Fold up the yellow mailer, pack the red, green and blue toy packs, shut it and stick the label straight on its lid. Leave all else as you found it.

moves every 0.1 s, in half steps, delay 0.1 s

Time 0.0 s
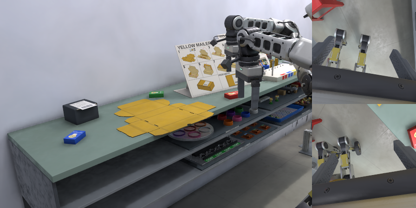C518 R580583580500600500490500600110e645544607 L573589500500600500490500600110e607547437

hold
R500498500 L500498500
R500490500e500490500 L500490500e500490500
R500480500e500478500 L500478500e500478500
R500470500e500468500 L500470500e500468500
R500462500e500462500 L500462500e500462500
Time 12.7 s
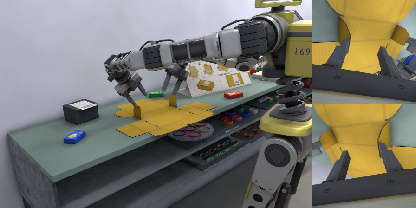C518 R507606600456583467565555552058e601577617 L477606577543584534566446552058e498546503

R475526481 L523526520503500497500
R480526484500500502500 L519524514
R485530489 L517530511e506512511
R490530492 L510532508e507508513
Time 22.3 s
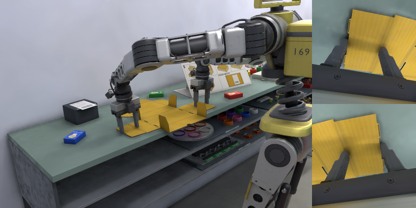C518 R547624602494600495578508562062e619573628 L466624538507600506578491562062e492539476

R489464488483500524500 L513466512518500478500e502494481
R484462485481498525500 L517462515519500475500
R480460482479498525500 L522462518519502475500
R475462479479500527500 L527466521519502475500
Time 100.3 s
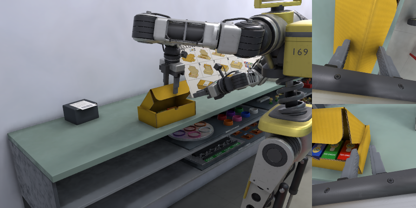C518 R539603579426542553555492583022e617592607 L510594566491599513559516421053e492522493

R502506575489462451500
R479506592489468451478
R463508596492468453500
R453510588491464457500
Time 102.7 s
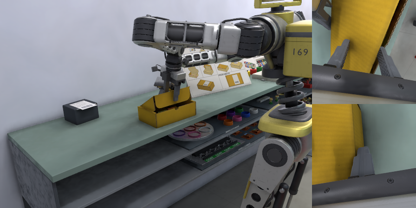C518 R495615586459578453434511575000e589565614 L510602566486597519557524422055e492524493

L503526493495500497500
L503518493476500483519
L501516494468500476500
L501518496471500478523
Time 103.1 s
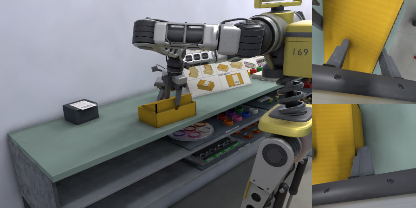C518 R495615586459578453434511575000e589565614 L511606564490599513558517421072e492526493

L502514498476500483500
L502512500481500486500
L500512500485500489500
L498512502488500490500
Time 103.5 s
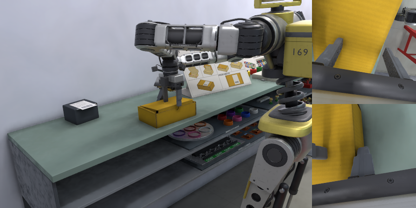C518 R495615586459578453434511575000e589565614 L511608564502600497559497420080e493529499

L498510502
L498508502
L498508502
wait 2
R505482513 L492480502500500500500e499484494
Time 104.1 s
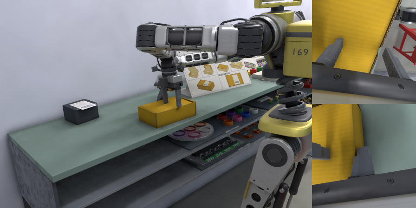C518 R495615586459578453434511575000e589565614 L511609564505600494559492420079e493530501

R512462528500502498500 L480454502505500503500e496472482
R518442537502516489500 L439454503517498515500e491472459
R522440528504530479500 L398472501530496524500e488478435
R519448510504542472500 L377482500535494529500
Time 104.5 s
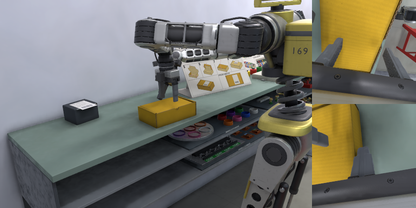C518 R497608591459579455438513578000e592561618 L505602565500600500560500420080e492526497

R517464494503550469500 L375484500535494531460
R515472486505554466500 L378484502535496531460
R515474483505554466530 L377482500537496531460
R515474483505554466500 L377482500537496531476
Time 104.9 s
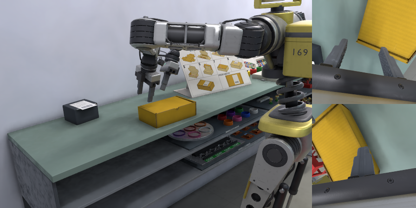C518 R501598591465589472473519594000e591552622 L478598565477594525559534427048e490525482

R515474483505554466500 L377482500535494531500e501516455
R512476479504556471500 L377480500535494531500e501518467
R511480477502556473500 L377478500537494531500
R509484476503558477500 L377478498537494531500
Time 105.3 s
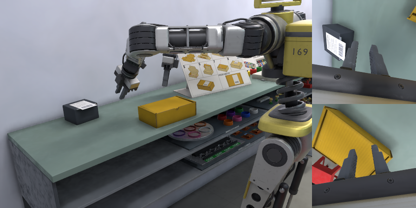C518 R504593587479597487517517597030e584545617 L451594565456576547550565442024e490529472

R506486470504560479500e469476468 L381478497535496531500
R504488471506560480500e468476464 L399482497530496526500
R502490471506558482500e469484462 L424486498525496521500
R503492475503550485500e474492467 L457492501515498511500
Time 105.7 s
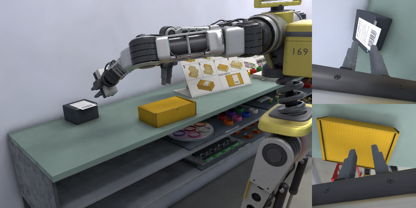C518 R506590581492600496560508580030e577540610 L427589564440551562535586463024e491537469

R504494479502540489500e482494475
R502496489503522493500
hold
R500500500500500500500
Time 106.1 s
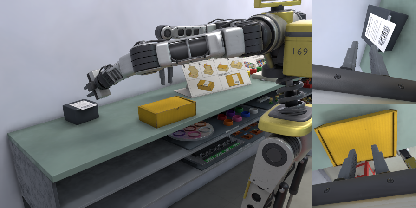C518 R506588577500600500580500559030e572538604 L421588564437544564531590469024e491541470

hold
hold
L502514502508504507500
L505528503517508513500
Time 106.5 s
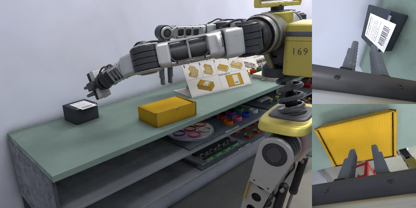C518 R506588577500600500580500559030e572538604 L421588564437544564531590469024e491541470

L504538501519508514500
L505532503517508515500
L507530505518508517500
L505528503520508516500
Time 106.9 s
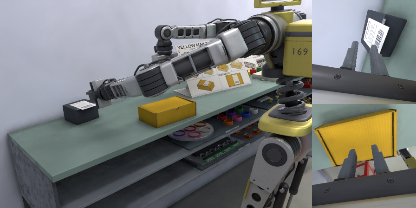C518 R506588576500600500580500559030e573538605 L422595565438529573520596479024e496559467

L500532500517506515500
L498532500517506515500
L495532503517504515500
L484528510516502515500
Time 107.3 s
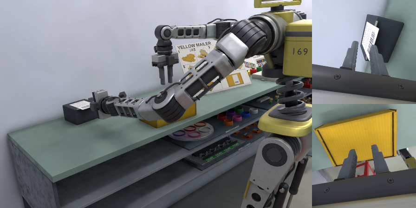C518 R506588577500600500580500559030e573538605 L423602566440512579508599491024e507580473

L478520519513500512500
L482510522508500507500
L487502517503500503476
L491498508
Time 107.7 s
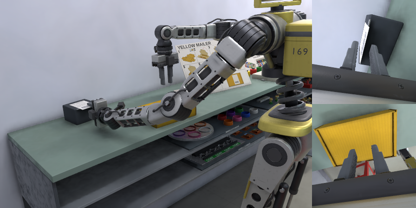C518 R506588577500600500580500559030e572538604 L420607569441500581500600500024e511584489

hold
hold
L498498498500498498500
L496490499497498497500
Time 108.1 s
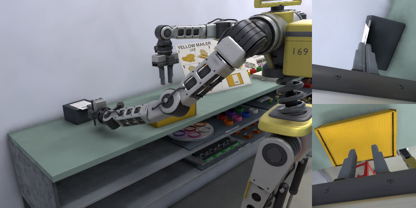C518 R506588576500600500580500559030e573538604 L419607570441500581500600500000e511583492

L497480497492500493500
L499466496490500490500
L508458488490498490500
L528444478492500493500
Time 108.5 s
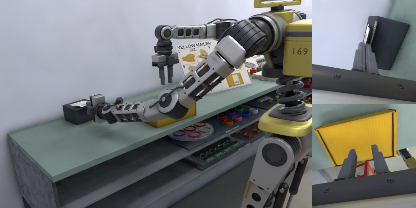C518 R506588577500600500580500559030e573538605 L419602570441506580504600495000e508582485

L551444473495502495500
L582464480
L605488494500506498500
L615498500502508500500
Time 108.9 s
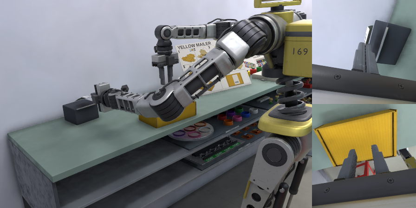C518 R506588576500600500580500559030e572538604 L429592565441512580508599491000e504574464

L615500502502508502500
L615502502500506502500
L615502502500506500500
L615502502500508500500e524512470
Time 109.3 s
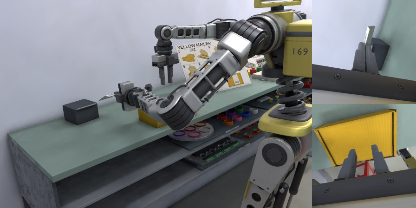C518 R506588577500600500580500559030e573538604 L455593565445512583508599491000e511577452

L615502504500508502500e523514475
L615504502500506502500e527518482
L615504502500506500500
L615504502500506500500
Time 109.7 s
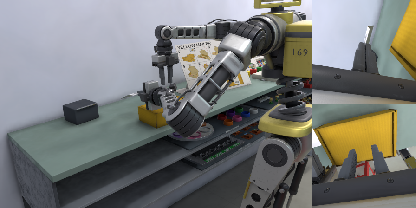C518 R506588577500600500580500559030e572538604 L480594565449512585507599490000e516580447

L615506502502506500500
L613508500502508500500
L602514499500506500500
L569530495500504500500
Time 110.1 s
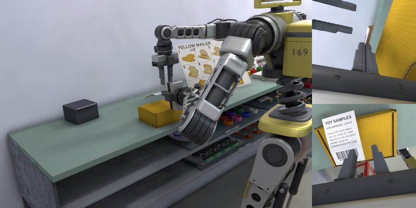C518 R506588577500600500580500559030e572538604 L505595565453512587507599490000e524586445

L536546494
L515546495e523510493
L507534494e513504495
L502518498e507502496
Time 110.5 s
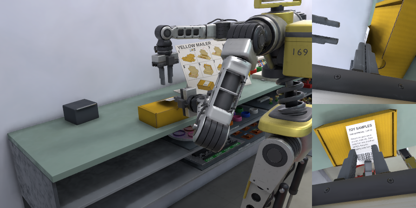C518 R506588576500600500580500559030e572538604 L515603564454512588507599490000e532591444

hold
L498502500
hold
R498506502
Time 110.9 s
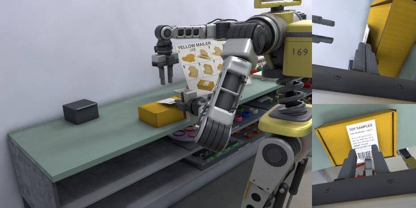C518 R506588577500600500580500559030e572538604 L515605563455512588507599490000e534591443

R493536508500502500500
R488564513
R487578515500502500500
R489574515
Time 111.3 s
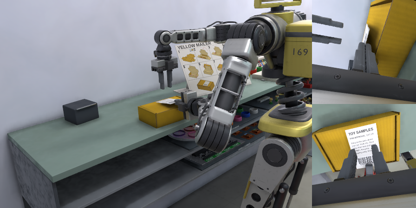C518 R505595578500600500581500559030e572542603 L515605563455512588507599490000e534591443

R492560512
R495544505
R498534500e501510496
R500526500
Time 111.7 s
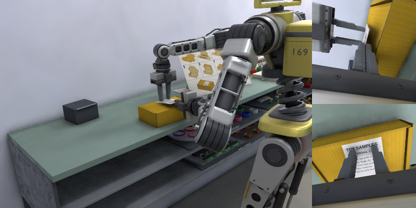C518 R503609580500600500581500558030e572549601 L515605563455512588507599490000e534591443

R500526502
L500500500500500500514
R500526502498502498500 L502498498
L503496495
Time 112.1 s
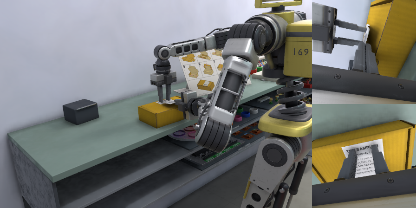C518 R503609580499600501581500558030e572548601 L515605563454512588507599490011e533591444

L512492481
L513488466500502500500
L489488451498510498500
R502522502 L461488443496518499500
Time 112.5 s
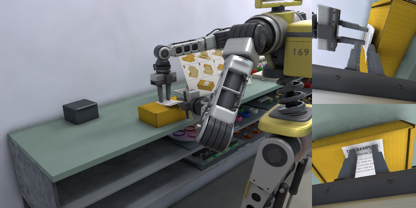C518 R503609580499600501581500558030e572548601 L518603559455512588507599490014e534589439

R502510500 L445488442496524499500
R502496500 L439490446498524500500e475414448
R505486495 L445492455496522501500e490434461
R510478488 L458496464496516499500e479438478
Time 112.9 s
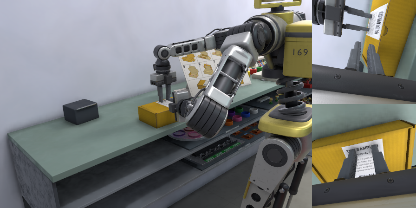C518 R503609580500600500581500558030e572548601 L507600547469514594505599487014e527570426

R513478483 L465498469498514498500e454424496
R514482481 L467496470498514498500e447416503
R517496476 L477496478e468442503
R522510469 L492498491500502498540e488478503
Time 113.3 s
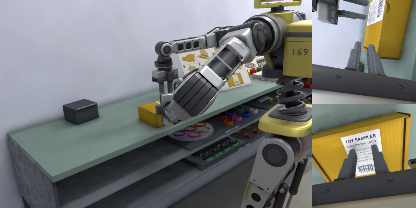C518 R506605577500600500582500558030e573547603 L499600539481517597503598483014e519554424

R517524476 L500500498502500500540e498498500
R506532490 L500500500500500500540e502502500
R500532500 L500500500500500500513
R500528500
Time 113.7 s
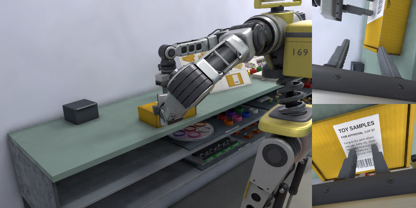C518 R509609572500600500582500558030e574549604 L498599538482517597503598483055e517551424

R500526500
hold
R502512500
R502494500
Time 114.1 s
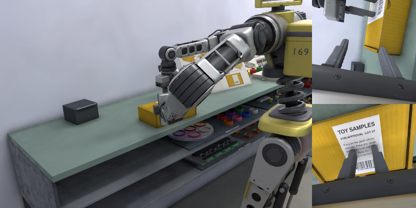C518 R509609573499600501582500558030e574550603 L498599538482517597503599483059e517551424

R510478488
R518464471
R525480464 L500500500
R525506466
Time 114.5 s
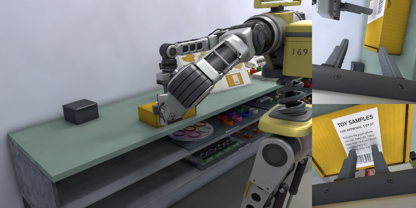C518 R511605570500600500582500558030e574548604 L498599538482517597503599483059e517551424

R518524478
R506530490e499508496
R502532498
R500530500
